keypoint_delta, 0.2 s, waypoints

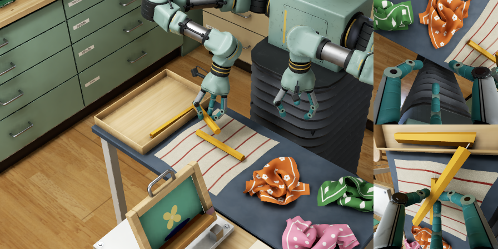R 7 1251 1451, -27 93 -25, 89 34 31, 19, tips 0 -22 146, 11 10 143, -11 10 143. L 260 1124 1317, 1 100 0, -96 1 -29, 60, tips 0 38 147, 33 -19 147, -32 -19 147. Base. Camera 1324, -3 66 75, 100 5 0

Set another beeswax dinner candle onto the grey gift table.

R539510479504497490473491488t500511496i496494497m504494497 L500500500496500499505500501t500500501i500500500m500500500 B500500500
